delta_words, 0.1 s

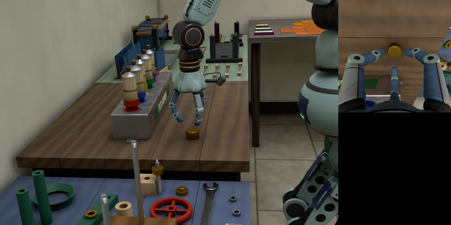R 39 486 1236, 0 100 0, -63 0 -78, 52, tips 0 -34 147, 29 17 146, -30 17 147. Base. Camera 1352, -2 35 94, 100 6 0

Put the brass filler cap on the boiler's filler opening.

R down 3 open 1i501500500m500500500
